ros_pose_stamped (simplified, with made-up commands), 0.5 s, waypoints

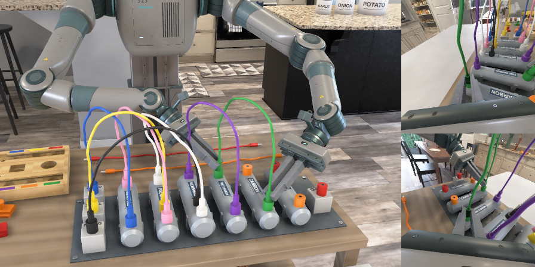R 674 88 101, 56 62 -55, 75 -66 1, 13. L 845 189 102, 40 -73 -55, -88 -48 -1, 13. Base. Camera 1650 -176 692, -88 19 -44, 21 98 2
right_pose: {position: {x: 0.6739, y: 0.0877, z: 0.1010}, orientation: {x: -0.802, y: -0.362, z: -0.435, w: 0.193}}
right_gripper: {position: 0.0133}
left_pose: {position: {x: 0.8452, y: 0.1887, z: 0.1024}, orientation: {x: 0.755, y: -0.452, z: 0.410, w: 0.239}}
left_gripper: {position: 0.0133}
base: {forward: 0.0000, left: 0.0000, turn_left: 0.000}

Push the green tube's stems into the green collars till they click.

right_pose: {position: {x: 0.6759, y: 0.0875, z: 0.1006}, orientation: {x: -0.811, y: -0.364, z: -0.418, w: 0.186}}
right_gripper: {position: 0.0001}
left_pose: {position: {x: 0.8467, y: 0.1894, z: 0.1024}, orientation: {x: 0.761, y: -0.456, z: 0.397, w: 0.236}}
left_gripper: {position: 0.0002}
base: {forward: 0.0001, left: -0.0001, turn_left: 0.000}
